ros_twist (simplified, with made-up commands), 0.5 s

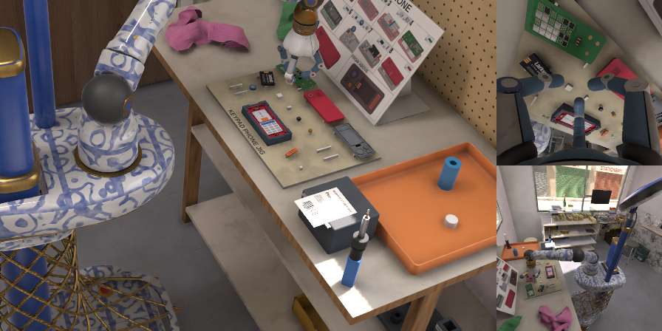R 580 101 64, -1 1 -100, 26 -96 -1, 36, tips 0 -33 135, 19 11 133, -20 12 133. Base. Camera -265 -1440 1351, 32 66 -68, 93 -35 10

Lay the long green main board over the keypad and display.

twist: {linear: {x: 0.071, y: 0.069, z: -0.018}, angular: {x: -0.02, y: 0.01, z: 0.07}}
gripper: {position: 0.021}
thumb: {thumb_x: 0.000, thumb_y: 0.013, thumb_z: 0.002}
index: {index_x: -0.001, index_y: 0.000, index_z: 0.001}
middle: {middle_x: 0.005, middle_y: -0.002, middle_z: 0.000}
cmd_vel: {linear: {x: 0.000, y: 0.000}, angular: {z: 0.000}}
